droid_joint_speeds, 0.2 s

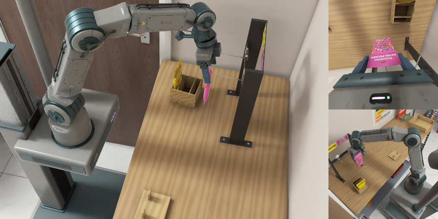R joints 7 16 40 91 -18 67 39, 535 201 305, 21 0 -98, 3 100 1, 85. Torso joints 521. Base. Camera 612 -734 1256, -15 60 -78, 97 25 0

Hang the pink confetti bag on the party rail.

[-0.07, 0.06, -0.05, 0.09, -0.14, -0.20, 0.10, 0.27, 0.000, 0.000, 0.000, 0.00]
